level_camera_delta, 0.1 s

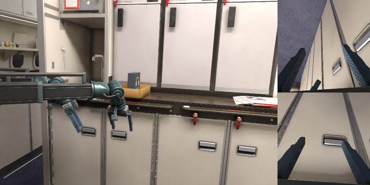R -69 344 1010, 11 86 49, -98 0 22, 79. L -285 354 1026, 42 91 7, -18 0 98, 80. Camera 628, 1 16 99, 100 -4 0

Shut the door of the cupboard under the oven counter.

done
